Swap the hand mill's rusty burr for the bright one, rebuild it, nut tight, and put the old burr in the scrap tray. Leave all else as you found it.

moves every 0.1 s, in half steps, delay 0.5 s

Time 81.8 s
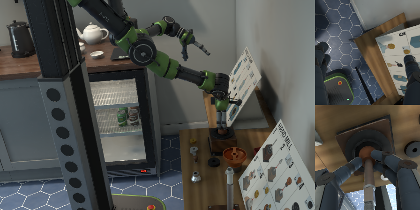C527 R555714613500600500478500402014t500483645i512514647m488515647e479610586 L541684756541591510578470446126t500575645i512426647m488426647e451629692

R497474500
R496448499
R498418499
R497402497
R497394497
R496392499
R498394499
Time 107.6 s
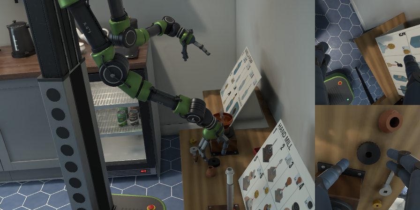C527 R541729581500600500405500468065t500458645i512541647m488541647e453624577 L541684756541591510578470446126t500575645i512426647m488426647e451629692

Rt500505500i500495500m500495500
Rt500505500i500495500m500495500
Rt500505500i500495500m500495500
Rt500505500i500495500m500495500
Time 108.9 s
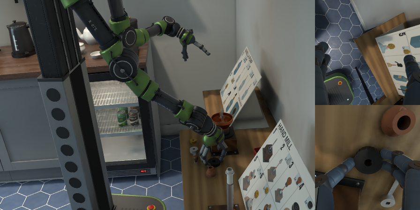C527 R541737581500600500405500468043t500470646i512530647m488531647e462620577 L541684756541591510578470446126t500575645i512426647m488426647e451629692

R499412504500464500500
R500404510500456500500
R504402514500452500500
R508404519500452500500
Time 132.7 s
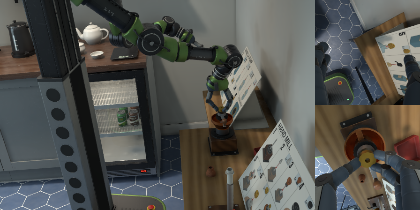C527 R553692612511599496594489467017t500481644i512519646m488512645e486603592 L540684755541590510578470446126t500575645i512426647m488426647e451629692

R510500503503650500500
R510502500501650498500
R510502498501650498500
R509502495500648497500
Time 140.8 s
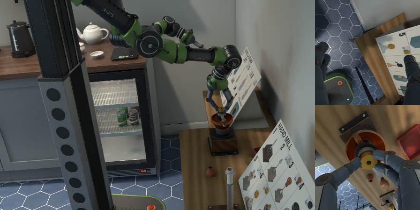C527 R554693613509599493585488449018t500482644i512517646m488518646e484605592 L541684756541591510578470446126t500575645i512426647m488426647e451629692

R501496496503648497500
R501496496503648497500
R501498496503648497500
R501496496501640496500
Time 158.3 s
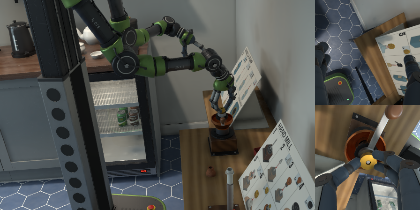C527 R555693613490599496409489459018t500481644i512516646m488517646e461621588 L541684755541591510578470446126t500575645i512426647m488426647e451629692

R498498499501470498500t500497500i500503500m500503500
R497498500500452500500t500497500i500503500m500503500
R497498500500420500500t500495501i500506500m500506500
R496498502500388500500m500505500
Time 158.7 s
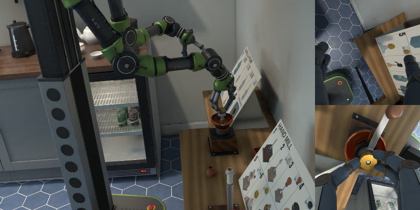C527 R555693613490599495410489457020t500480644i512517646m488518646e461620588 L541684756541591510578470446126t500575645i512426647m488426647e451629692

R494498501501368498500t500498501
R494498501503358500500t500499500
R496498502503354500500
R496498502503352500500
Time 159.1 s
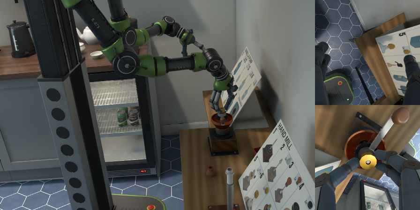C527 R554693613491599494420489441027t500477644i512521646m488521646e462620587 L541684756541591510578470446126t500575645i512426647m488426647e451629692

R496498499503352500500
R496496499502352501500
R494496498502354501500
R494496498502354501500
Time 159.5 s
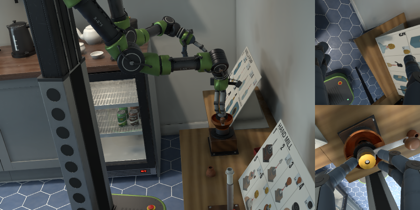C527 R554693613497599489476488404035t500474645i512525647m488526646e467618587 L541684756541591510578470446126t500575645i512426647m488426647e451629692

R494498498502354501500
R494496498500352503500
R494496498500352503500
R495496496500352503500
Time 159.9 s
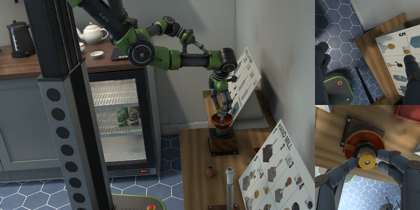C527 R554693613506599490553488416035t500473645i512526647m488526646e477612588 L541684756541591510578470446126t500575645i512426647m488426647e451629692

R495496496499354502500
R497496495499354502500
R495498496499354502500
R498498496499352502500
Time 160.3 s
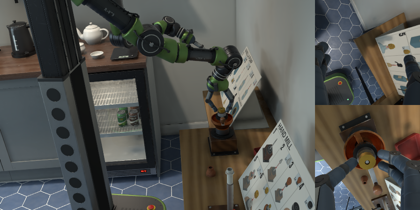C527 R554693613511599497595488470035t500473645i512526647m488526646e485604592 L541684756541591510578470446126t500575645i512426647m488426647e451629692

R498498496497352500500
R498498496498352499500
R498498496498354499500
R498498496498354499500
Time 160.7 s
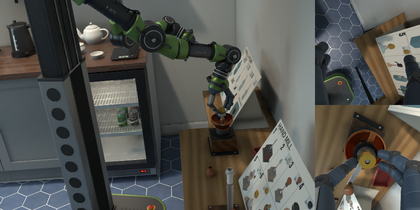C527 R554693613510599506587489548035t500473645i512526647m488526646e487602596 L541684756541591510578470446126t500575645i512426647m488426647e451629692

R500498497498354499500
R500498497498352499500
R500498500498352499500
R498498499498352499500
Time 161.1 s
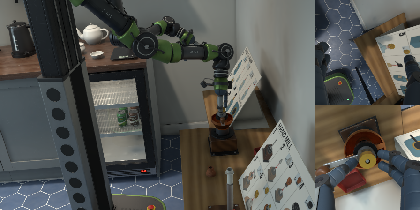C527 R554693613502599511516489598035t500473645i512526647m488526646e479608597 L541684756541591510578470446126t500575645i512426647m488426647e451629692

R500498500500354497500
R500498500500362497500
R501496498501398496500
R503496497
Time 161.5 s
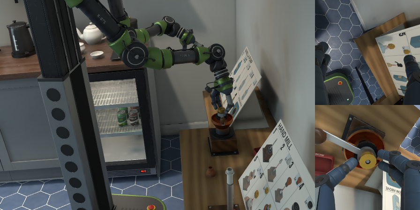C527 R554693613493599509441488580035t500473645i512526647m488526646e469615594 L541684756541591510578470446126t500575645i512426647m488426647e451629692

hold
hold
hold
hold
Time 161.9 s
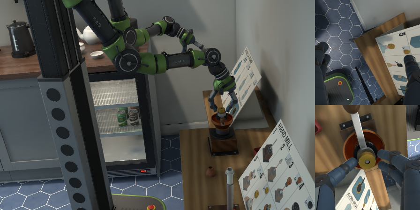C527 R554693613488599503403488523035t500473645i512526647m488526646e462620590 L541684756541591510578470446126t500575645i512426647m488426647e451629692

R497498497500502500500t500503500i500496500m500496500
R497500497500506500500t500504500i500495500m500495500
R497500497500510500500
R497500497500516500500t500504500i500495500m500495500
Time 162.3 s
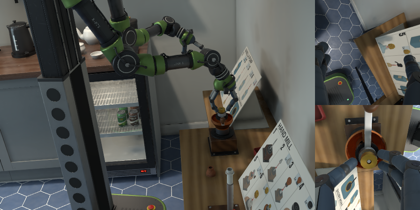C527 R555693613489599500401489498035t500473645i512526647m488526646e461620589 L541684756541591510578470446126t500575645i512426647m488426647e451629692

R497498497500530500500t500504500i500495500m500495500
R497498497500550500500t500504500i500495500m500495500
R497498497500580500500t500499500i500499500m500499500
R497498497500608500500t500512495i500491496m500490496
R495498496498628499500t500525488i500481492m500480491
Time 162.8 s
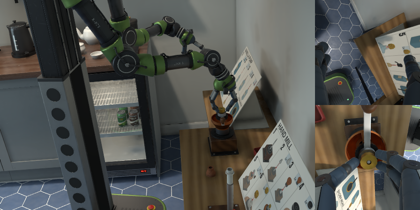C527 R555693613489599500401489501027t500477645i512521647m488521646e461620589 L541684756541591510578470446126t500575645i512426647m488426647e451629692

R497498495498638499500t500535480i500474487m500473487
R495496496498642499500t500533482i500475488
R495496496498642499500
R494496498497642500500t500531483
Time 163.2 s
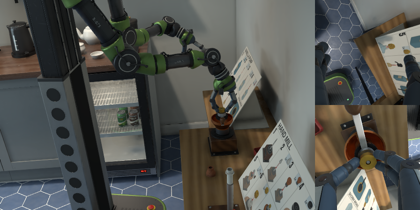C527 R554693613489599504405489530023t500478645i512518647m488520647e462620590 L541684756541591510578470446126t500575645i512426647m488426647e451629692

R494496498497642500500
R494496498499642502500
R496496499499642502500
R496496499499642502500
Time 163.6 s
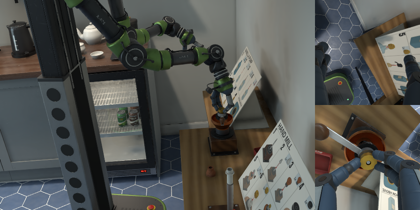C527 R554693612495599510450488586019t500481643i512517646m488518646e468616594 L541684756541591510578470446126t500575645i512426647m488426647e451629692

R496496499499642502500
R496496499500642500500
R497496500500642500500
R497496500502642501500
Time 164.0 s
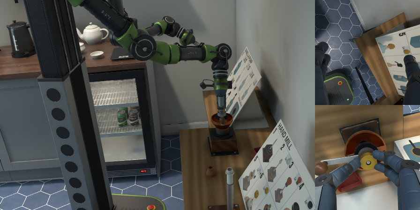C527 R554693612503599511525489596019t500481643i512517646m488518646e477610597 L541684756541591510578470446126t500575645i512426647m488426647e451629692

R497496500502644501500
R497496500502644501500
R499496502503644500500
R499496502503644500500
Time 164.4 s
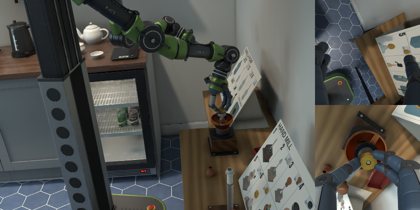C527 R554693613510599505585489552019t500481643i512517646m488518646e486603597 L541684756541591510578470446126t500575645i512426647m488426647e451629692

R500496500503644500500
R500496500503644500500
R500496500503636500500
R500496500503602500500
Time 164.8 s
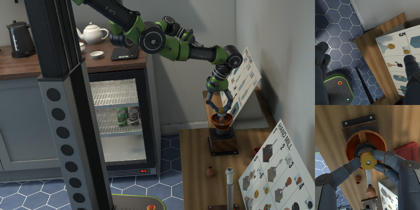C527 R554693613510599497597489478019t500481643i512517646m488518646e487602593 L541684756541591510579470446126t500575645i512426647m488426647e451629692

hold
R493496497501528498500t500530484i500478489m500471486
hold
hold
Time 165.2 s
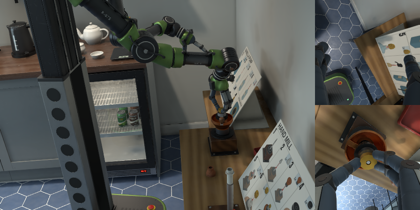C527 R554693613505599490554489417019t500481643i512517646m488518646e480609589 L541684756541591510578470446126t500575645i512426647m488426647e451629692

hold
R491498495501516498500
R493498497501530498500
R493498497501540498500
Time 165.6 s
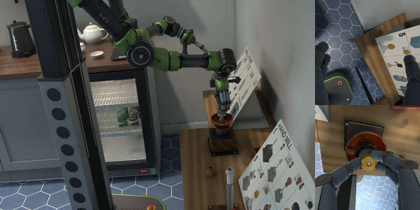C527 R555693614501599490524490403017t500482643i512514645m488520646e475613588 L541684756541591510579470446126t500575645i512426647m488426647e451629692

R493498497500542500500
R490498497500534500500
Ri500480490m500471487
hold
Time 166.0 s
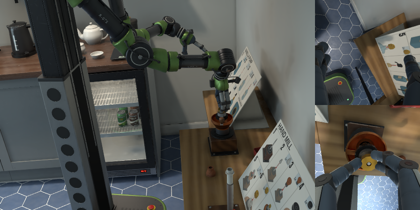C527 R555693614502599490520490403017t500482643i512514645m488520646e474613587 L541684756541591510579470446126t500575645i512426647m488426647e450629692

hold
hold
hold
R484496497t500516494i500491496m500484495
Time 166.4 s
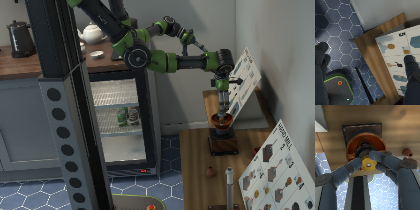C527 R556693614500599490502490401016t500483643i512511644m488520646e472615587 L541684756541591510579470446126t500575645i512426647m488426647e450629692

Rt500499500i500499500m500499500
R484494497t500498500i500501500m500501500
R486492499t500498500i500502500m500502500
R485476496500502500500t500498499i500503499m500503499
R488458493t500494500i500509499m500506499
R484454472501506498500t500492501i500512500
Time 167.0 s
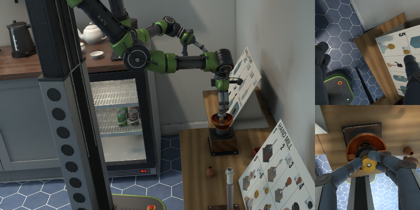C527 R556693614500599490498490401015t500483643i512510644m488521647e471615587 L541684756541591510579470446126t500575645i512426647m488426647e450629692

R482464447503512497500t500494502m500503500
R468488412504518498500i500506501
R458510389506522499500t500500501i500502501
R451530376506526499500
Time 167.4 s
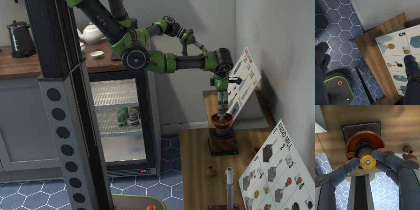C527 R555692613499599490498490401023t500479644i512515646m488522647e470616587 L541684755541591510578470446126t500575645i512426647m488426647e450629692

R447546372506526499500
R447560375506526499500
R449572382506526499500
R456584390504526498500
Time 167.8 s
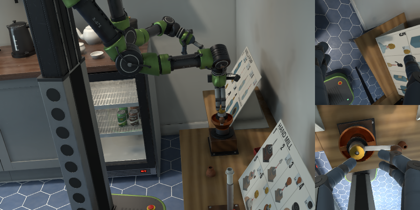C527 R552686609499600490494490401038t500472645i512526646m488527646e465619583 L540684756541591510578470446126t500575645i512426647m488426647e451629692

R459596398504526498500
R464608411505526497500
R468616428505526497500
R476608450503524497500
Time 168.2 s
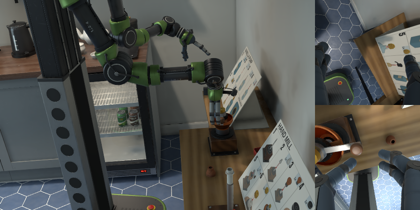C527 R545691590499600494480494402038t500472645i512527646m488527647e455623577 L541684755541591510578470446126t500575645i512426647m488426647e451629692

R484592469501520498500
R493560484
R495532493
hold
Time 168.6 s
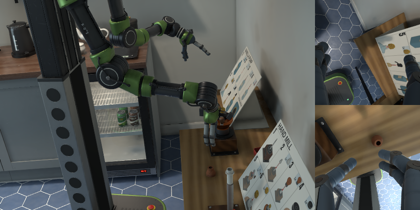C527 R538707571499600498465498406038t500472645i512527646m488527647e452624572 L541684756541591510578470446126t500575645i512426647m488426647e451629692

hold
hold
hold
R500518500501500498500t500504500i500495500m500495500
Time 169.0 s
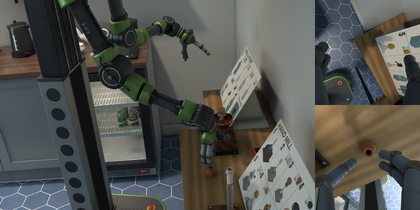C527 R535723564499600500454500411038t500472645i512527646m488527647e456623569 L541684755541591510578470446126t500575645i512426647m488426647e451629692

R502536501
R502546501t500504500m500495500
R500542500t500504500i500495500m500495500
R497526500t500504500i500496500m500495500
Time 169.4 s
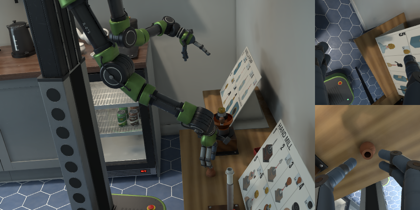C527 R535724564500600500453500412038t500472645i512527646m488527647e456622569 L541684755541591510578470446126t500575645i512426647m488426647e451629692

Rt500504500i500495500m500495500
Rt500504500i500495500m500495500
R497500500t500504500i500496500m500495500
Rt500504500i500495500m500499500
